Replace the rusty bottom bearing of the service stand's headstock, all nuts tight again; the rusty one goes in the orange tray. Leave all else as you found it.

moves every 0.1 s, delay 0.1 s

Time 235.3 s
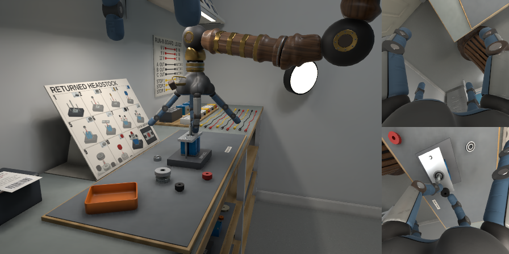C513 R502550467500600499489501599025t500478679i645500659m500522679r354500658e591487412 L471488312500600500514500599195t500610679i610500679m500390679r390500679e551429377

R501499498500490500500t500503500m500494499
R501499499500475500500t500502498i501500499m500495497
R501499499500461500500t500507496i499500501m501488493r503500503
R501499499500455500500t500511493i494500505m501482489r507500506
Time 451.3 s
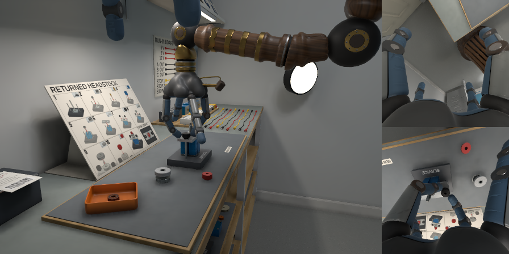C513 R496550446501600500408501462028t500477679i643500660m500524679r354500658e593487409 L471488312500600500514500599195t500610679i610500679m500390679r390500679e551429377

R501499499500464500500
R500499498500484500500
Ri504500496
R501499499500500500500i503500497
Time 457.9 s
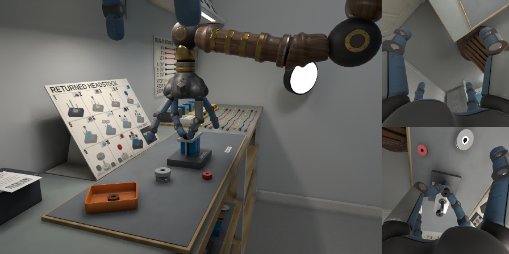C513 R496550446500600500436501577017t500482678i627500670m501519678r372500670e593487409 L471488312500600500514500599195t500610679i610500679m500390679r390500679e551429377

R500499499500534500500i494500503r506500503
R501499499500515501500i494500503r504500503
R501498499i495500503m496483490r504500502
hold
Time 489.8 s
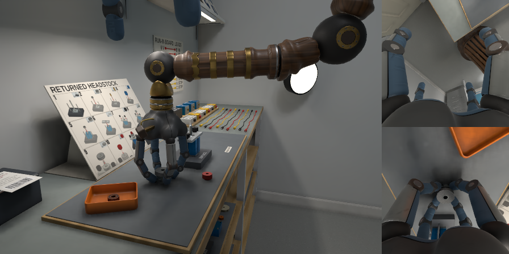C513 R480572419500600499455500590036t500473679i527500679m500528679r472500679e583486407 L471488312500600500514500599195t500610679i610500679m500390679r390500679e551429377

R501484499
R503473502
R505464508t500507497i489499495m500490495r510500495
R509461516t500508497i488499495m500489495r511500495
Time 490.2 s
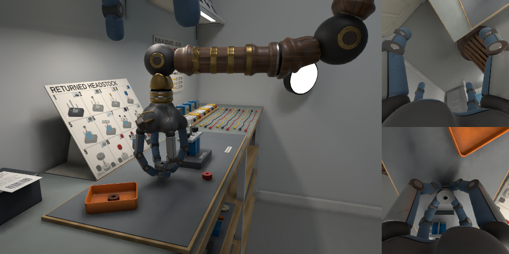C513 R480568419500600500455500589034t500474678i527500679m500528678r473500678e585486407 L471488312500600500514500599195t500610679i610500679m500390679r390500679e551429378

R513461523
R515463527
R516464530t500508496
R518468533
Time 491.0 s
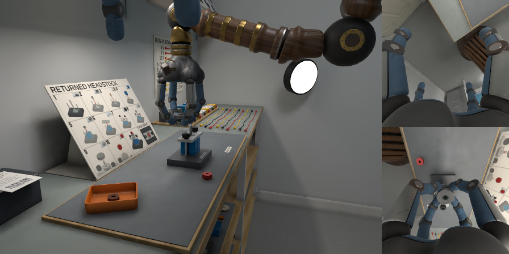C513 R493538445499600499455500589034t500474679i527500679m500528678r473500678e590487410 L471488312500600500514500599195t500610679i610500679m500390679r390500679e551429377

R513497525
R509504516
R505508506
R502507501
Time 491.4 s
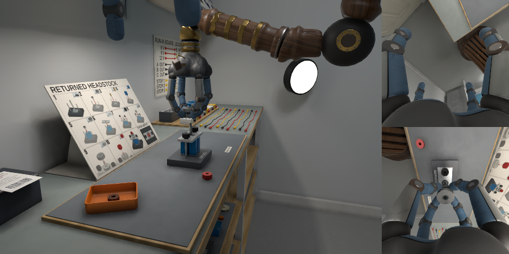C513 R498536456500600499455501589034t500474679i527500679m500528678r473500678e591487411 L471488312500600500514500599195t500610679i610500679m500390679r390500679e551429377

R501503499
hold
hold
hold
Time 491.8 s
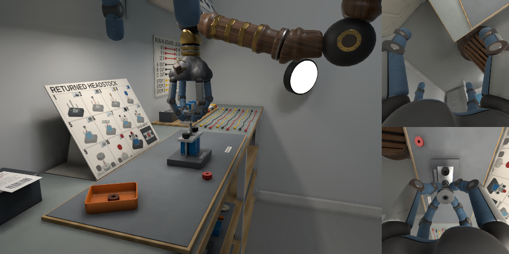C513 R499538457500600499455500589034t500474679i527500679m500528678r473500678e591487411 L471488312500600500514500599195t500610679i610500679m500390679r390500679e551429377

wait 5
R501500499
R502502500r511499495
R502505500
R501507499
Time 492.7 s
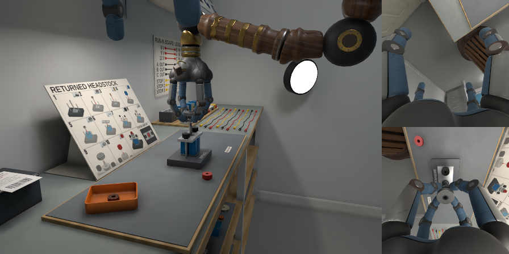C513 R499539457500600499455500590034t500474679i527500679m500528678r473500678e591487411 L471488312500600500514500599195t500610679i610500679m500390679r390500679e551429377

R501508498
R501507498
R501504499
hold
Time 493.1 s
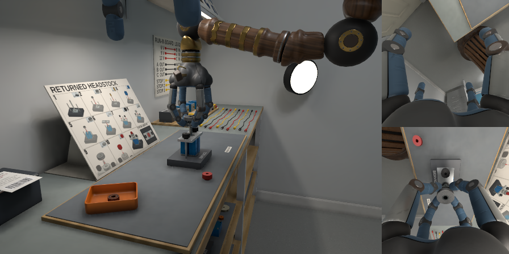C513 R499543457500600499455501589034t500474679i527500679m500528678r473500678e592487411 L471488312500600500514500599195t500610679i610500679m500390679r390500679e551429377

hold
hold
R501503499
R501508499
R501511499
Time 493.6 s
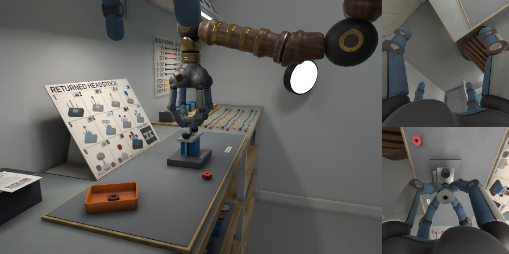C513 R499544457500600499455501590034t500474679i527500679m500528678r473500678e592487411 L471488312500600500514500599195t500610679i610500679m500390679r390500679e551429377

R501512499
R501510499
R501507499
R501503499
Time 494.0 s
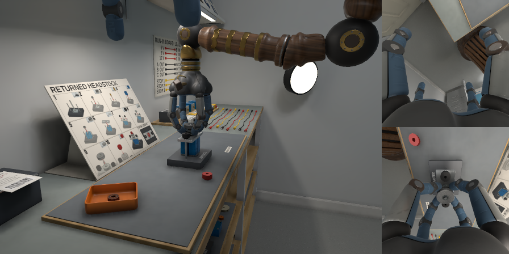C513 R499549457500600499455501590034t500474679i527500679m500528678r473500678e593487411 L471488312500600500514500599195t500610679i610500679m500390679r390500679e551429377

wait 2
R501500499t500506498i491500496m501493497r508499497
Rt500502499i497500499m500497499r503500499
Rt500499500i501500500m500501500r499500500
Rt500499500i501500500m500501500r499500500
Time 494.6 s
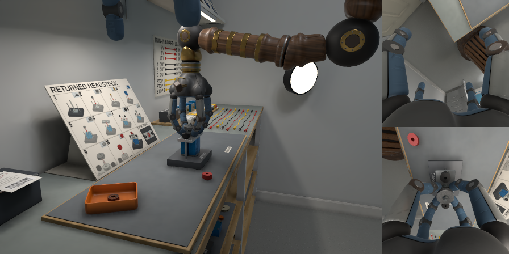C513 R499550457500600499455500590036t500473679i528500679m500528678r472500679e593487411 L471488312500600500514500599195t500610679i610500679m500390679r390500679e551429377

Rt500498500i502500500m500502500r498500500
Rt500498500i502500500m500502500r498500500
Rt500493500i506500500m500506500r494500500
Rt500491500i509500500m500506500r494500500
Rt500491499i509500499r495500500
Rt500494500i507500500
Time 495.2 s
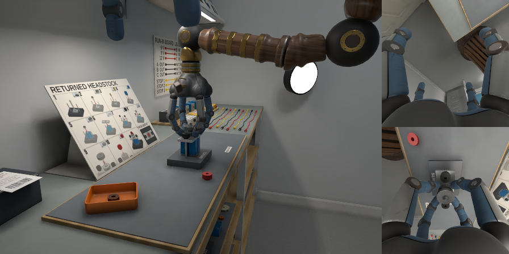C513 R499551457500600499455501590048t500466679i533500679m500534678r467500679e593487411 L471488312500600500514500599195t500610679i610500679m500390679r390500679e551429377

R501497499t500499500i501500500r498500500
R501488499t500502501i498500501r498500501
R501478499500499500500t500503500
R501468497500492500500
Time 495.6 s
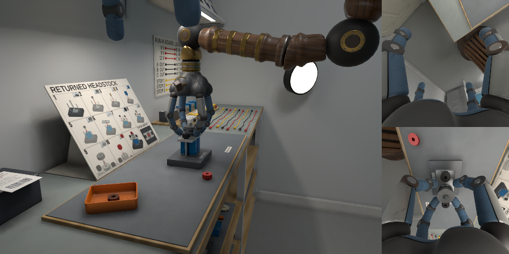C513 R499549457500600500455500589054t500462679i538500679m500536678r464500679e593487411 L471488312500600500514500599195t500610679i610500679m500390679r390500679e551429377

R503463493500484500500
R507474481500474500500
R510491468500465499500
R513504461500461499500
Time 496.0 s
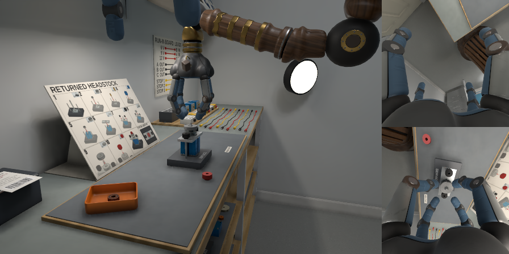C513 R500536455499600500441500580053t500464679i537500679m500536678r463500679e594487410 L471488312500600500514500599195t500610679i610500679m500390679r390500679e551429377

R513512460500460500500
R513519462500460500500
R512522465500461499500
R510526468500461499500
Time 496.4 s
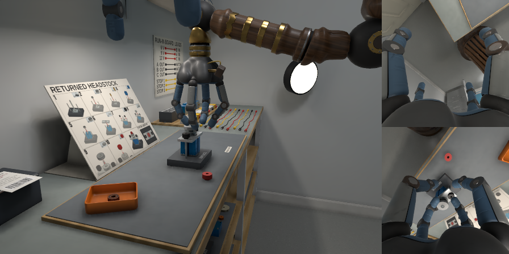C513 R506541437500600500403500525053t500464679i536500679m500536678r463500679e604488406 L471488312500600500514500599195t500610679i610500679m500390679r390500679e551429377

R509528472499461500500
R508527478499461500500
R506523483500461501500
R504517488500461501500
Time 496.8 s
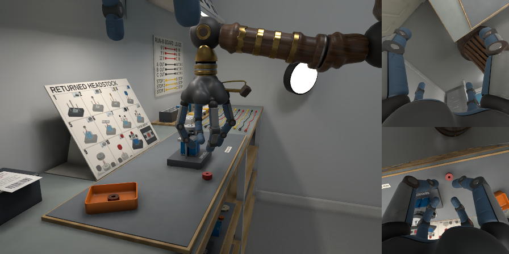C513 R510553425501600500406501466053t500464679i536500679m500536678r463500679e611488405 L471488312500600500514500599195t500610679i610500679m500390679r390500679e551429377

R503511493500464500500
R502505496500478500500
hold
R501499499
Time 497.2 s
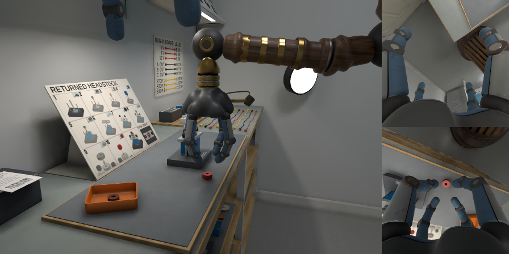C513 R511558422501600500433501426053t500464679i536500679m500536678r463500679e613488405 L471488312500600500514500599195t500610679i610500679m500390679r390500679e551429377

hold
hold
hold
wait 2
R501508499t500505500i494500499m500496500r506500499
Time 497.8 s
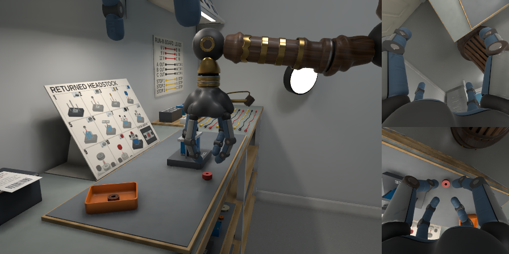C513 R511558422501600500434500425053t500464679i536500679m500536678r463500679e614488405 L471488312500600500514500599195t500610679i610500679m500390679r390500679e551429377

R501517498
R501520498t500505500i495500500m500496500r506500500
R501519498t500505500i496500500m500496500r504500500
R501517498i497500500m500496500r504500500
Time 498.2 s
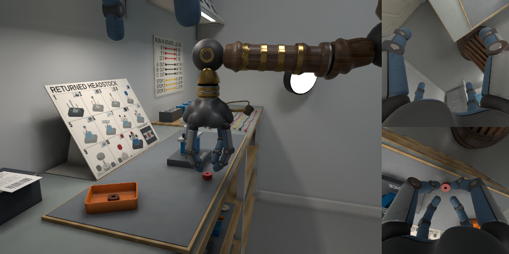C513 R511566421501600500434501425043t500469679i531500679m500532678r469500679e613488405 L471488312500600500514500599195t500610679i610500679m500390679r390500679e551429377

R501514499t500501499m500499499r502500499
R501509499t500504499i493500498m500494498r507500498
R501506499t500501500i499500500m500499500r501500500
Rt500503499i496500498m500496499r504500498
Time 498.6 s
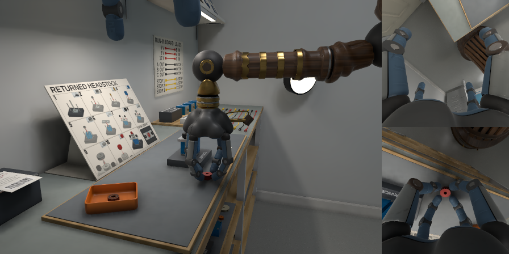C513 R511572421501600500434501425034t500474678i526500678m500527677r475500678e613488405 L471488312500600500514500599195t500610679i610500679m500390679r390500679e551429377

Rt500498501i502500501m500501501r497500501
Rm500501501
hold
Rt500502500i499500501m500499501r501500501
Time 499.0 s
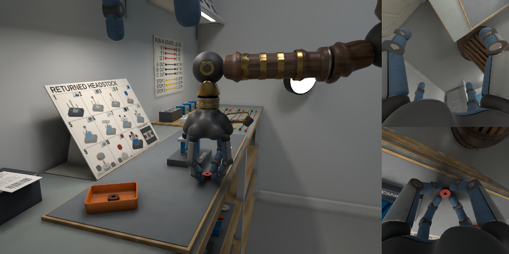C513 R511572421501600500434501425035t500472679i527500678m500527678r472500678e613488405 L471488312500600500514500599195t500610679i610500679m500390679r390500679e551429377

Rt500505500i496500500m500496500r504500500
Rt500505500i495500500r505500500
Rt500505500i495500500m500495500r505500500
Rt500505500i495500500m500496500r505500500
Rt500505500i495500500m500496500r505500500
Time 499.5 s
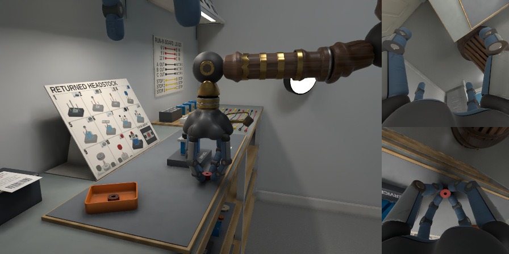C513 R511572421501600500434500425026t500478679i523500679m500524679r477500679e613488405 L471488312500600500514500599195t500610679i610500679m500390679r390500679e551429377

Rt500501499i498500499m500499499r502500499
R501500499t500504497i494500496m500494497r506500496
Rt500507496i489500494m500489495r510500494
Rt500508496i488500494m500488494r512500494
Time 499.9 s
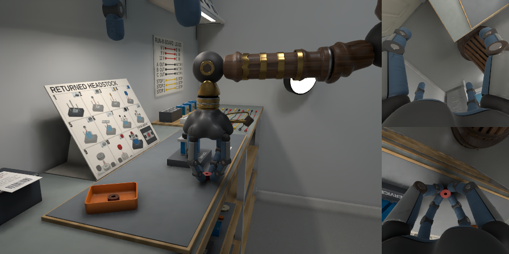C513 R511572421501600500434501425023t500480679i521500679m500522679r479500679e613488405 L471488312500600500514500599195t500610679i610500679m500390679r390500679e551429377

R501497499i488500494
R501487499500499500500
R500476500500496500500
R499464505500485500500
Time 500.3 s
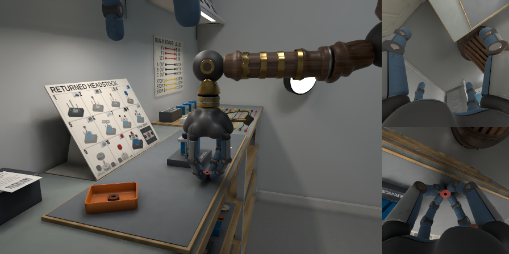C513 R511570421500600500434500425021t500480678i520500679m500521678r479500678e613488405 L471488312500600500514500599195t500610679i610500679m500390679r390500679e551429377

R497456511500475500500
R494454520500470500500
R491457529500469499500
R488461536500469499500
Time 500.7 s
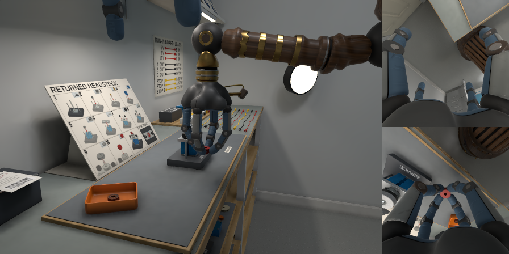C513 R510555425500600500457500410021t500480678i520500679m500521678r479500678e612488406 L471488312500600500514500599195t500610679i610500679m500390679r390500679e551429377

R487465540500469499500
R487472541501469499500
R487480540501469500500
R489489535501469500500
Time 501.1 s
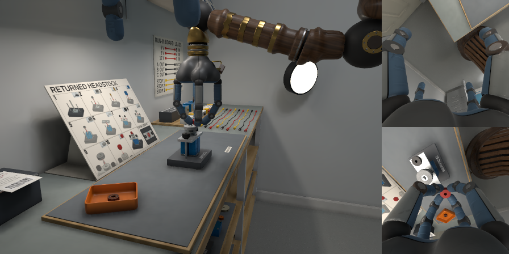C513 R503538444500600500509500400021t500480678i520500679m500521678r479500678e599488408 L471488312500600500514500599195t500610679i610500679m500390679r390500679e551429377

R492497527501470500500
R495505516501476500500
R498509506501483500500
R501506501501491501500
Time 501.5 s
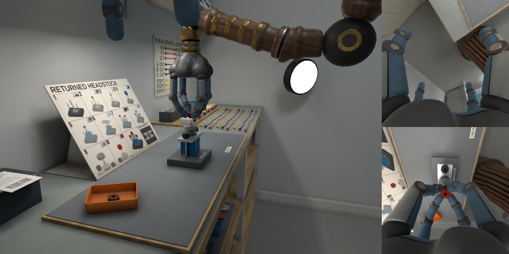C513 R499536456500600500550499414021t500480678i520500679m500521678r479500678e591487411 L471488312500600500514500599195t500610679i610500679m500390679r390500679e551429377

hold
hold
hold
hold
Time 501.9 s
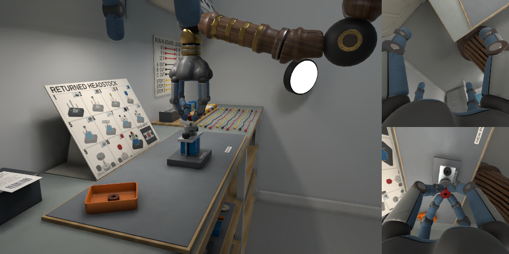C513 R499538457500600500557500418021t500480678i520500679m500521678r479500678e591487410 L471488312500600500514500599195t500610679i610500679m500390679r390500679e551429377

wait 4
R501500499
R500502499
R500503499
R501504499
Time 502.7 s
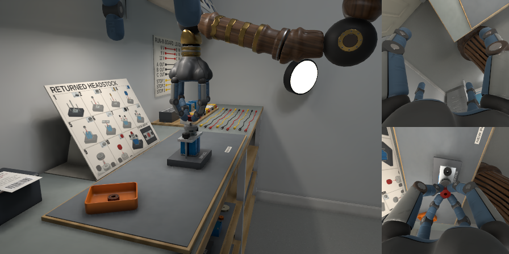C513 R499539457500600500557501418021t500480678i520500679m500521678r479500678e591487410 L471488312500600500514500599195t500610679i610500679m500390679r390500679e551429377

R501504499
R501503499500501500500
R501501499500504500500
R501500499500510500500
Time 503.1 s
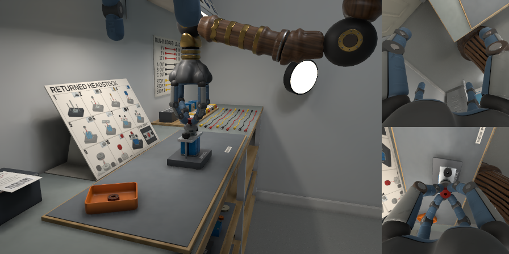C513 R499541457500600500557500418021t500481678i520500679m500521678r480500678e591487410 L471488312500600500514500599195t500610679i610500679m500390679r390500679e551429377

R501500499500525500500i489501494r510499495
R501500499500539500500
R501500499500546500500
R501500498500548500500
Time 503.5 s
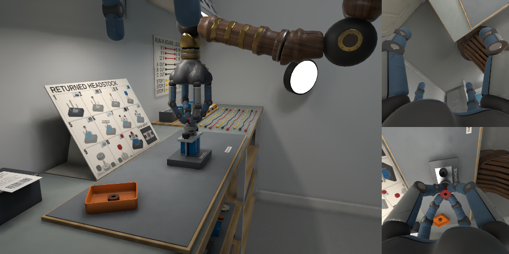C513 R499541457500600500524500403021t500480678i520500678m500521678r480500678e591487410 L471488312500600500514500599195t500610679i610500679m500390679r390500679e551429377

R501500498500547500500
R501500498500547500500
R501500498500547500500
R501500499500547500500
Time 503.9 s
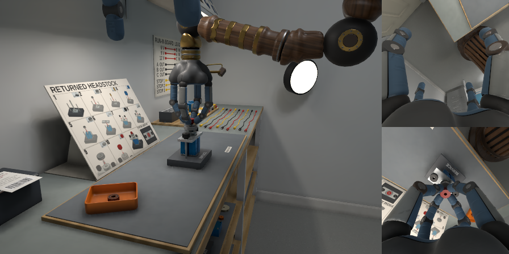C513 R499541457500600500454500411021t500480678i520500678m500521678r479500678e591487410 L471488312500600500514500599195t500610679i610500679m500390679r390500679e551429377

R500500499500547500500
R500500498500548500500
R500500499500548500500
R500500499500547500500m498490495r510498495
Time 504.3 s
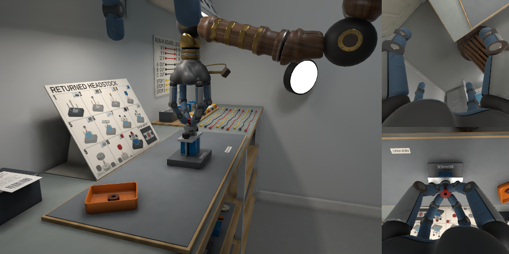C513 R499541457500600500406500465021t500480679i520499678m500521678r480500678e591487410 L471488312500600500514500599195t500610679i610500679m500390679r390500679e551429377

R500500499500547500500
R500500499500547500500
R501500499500547501500
R501500499500547501500
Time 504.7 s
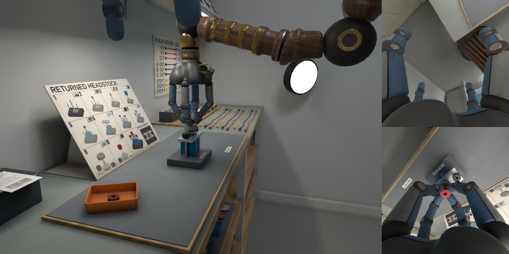C513 R499541457501600500406501535021t500480679i520499678m500521678r480499678e591487410 L471488312500600500514500599195t500610679i610500679m500390679r390500679e551429377

R500500499500547500500
R500500499500547500500
R501500499500547500500
R501500499500547501500
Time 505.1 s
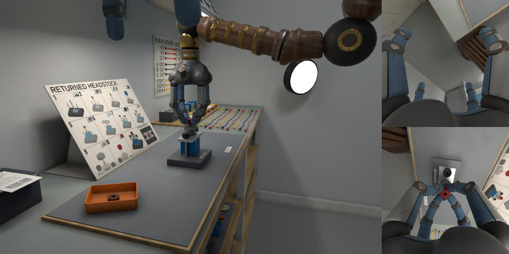C513 R499541457500600500445501583021t500480679i520500678m499521678r479499678e591487410 L471488312500600500514500599195t500610679i610500679m500390679r390500679e551429377

R501500499500547501500
R501500499500547500500
R501500499500547500500
R501500499500547500500
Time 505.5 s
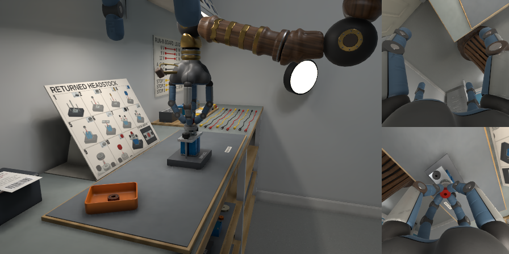C513 R499541457500600499514501599021t500480679i520500678m499521678r479499678e591487410 L471488312500600500514500599195t500610679i610500679m500390679r390500679e551429377

R501500499500547500500t500508496m500490495r511500495
R501500499501547500500
R501500499501547500500
R501500499500547500500
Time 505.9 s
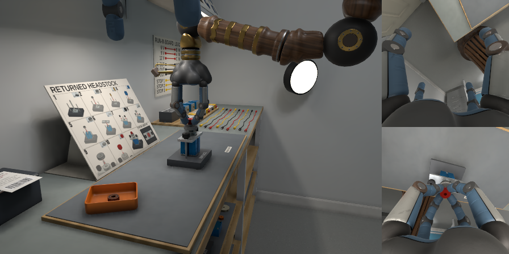C513 R499541457500600499576500565021t500480679i520500678m500521678r479499678e591487410 L471488312500600500514500599195t500610679i610500679m500390679r390500679e551429377

R501500499500541500500
R501500499500523500500
hold
hold
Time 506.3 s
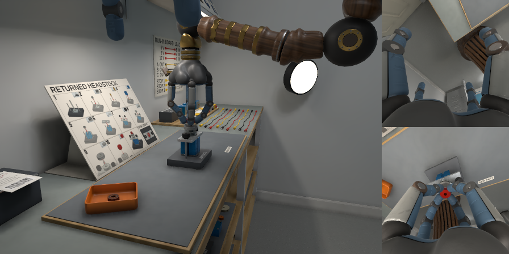C513 R499541457500600500600500505021t500480678i520500678m500521678r479500678e591487410 L471488312500600500514500599195t500610679i610500679m500390679r390500679e551429377

Rt500507496i491501495m500491495r510499495
R501500499501498500500t500503498i496500498m500496498r504500498
R501500499501495500500t500499500i501500500m499500500r499500500
R501500499500489500500t500499500m500501500
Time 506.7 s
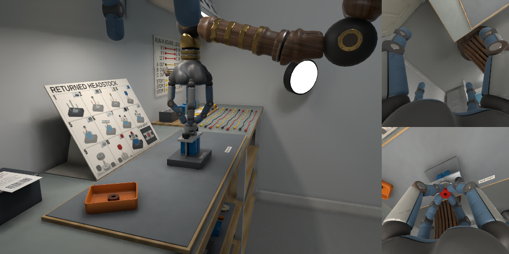C513 R499541457500600500600500505022t500480678i520500678m500521678r479500679e591487410 L471488312500600500514500599195t500610679i610500679m500390679r390500679e551429377

R501500498500474500500t500498500i501500500m500502500r498500500
R501500498500460500500t500498500i502500500m501502500r498500500
R501499499500454500500t500497500i503499500m501503500r497501500
R501498499500453500500t500497500i503499500m501503500
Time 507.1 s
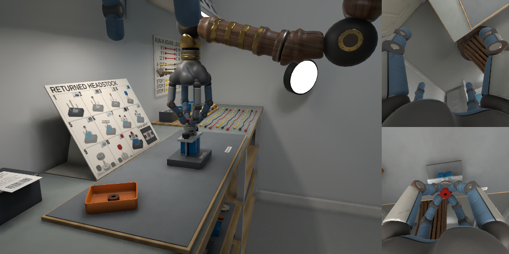C513 R499541457500600500594500533026t500478679i522500679m499523678r477499679e591487410 L471488312500600500514500599195t500610679i610500679m500390679r390500679e551429377

R501498499500454501500m500501500
R501499499500454500500r499500500
R501499499500453500500
R500499499500453500500m500501500
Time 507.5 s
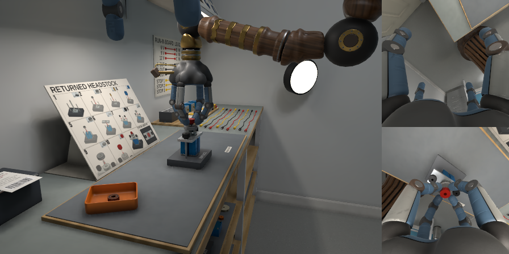C513 R499541457500600500541500591032t500474679i525500679m500526678r475500679e591487410 L471488312500600500514500599195t500610679i610500679m500390679r390500679e551429377

R501499499500454500500
R501499499500454500500
R501498499500453500500
R501498498500453500500
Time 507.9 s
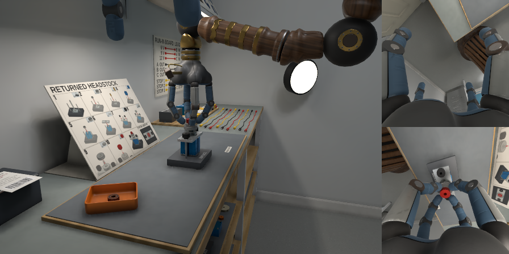C513 R499541457500600499480501598032t500474679i526499679m500526678r474500679e591487410 L471488312500600500514500599195t500610679i610500679m500390679r390500679e551429377

R501499498500454500500
R501499499500454500500
R501499499500453500500
R500499499500453500500
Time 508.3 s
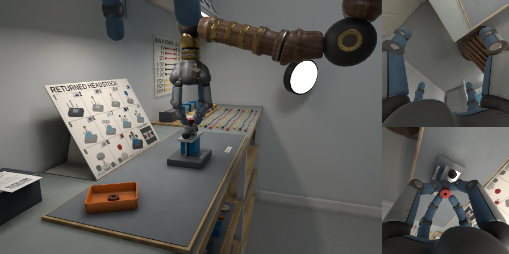C513 R499541457500600499415501553033t500474679i526499679m500526678r474500679e591487410 L471488312500600500514500599195t500610679i610500679m500390679r390500679e551429377

R501499499501454500500
R501499499501454500500
R501499499500454500500
R501498499500454500500
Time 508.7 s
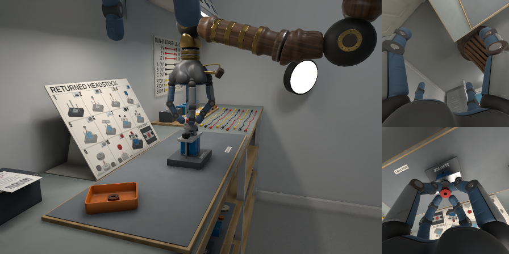C513 R499541457500600500401500483033t500474679i526499679m500526678r474500679e591487411 L471488312500600500514500599195t500610679i610500679m500390679r390500679e551429377

R501498498500453500500
R501499498500453500500
R501499499501454500500
R501499499501454500500
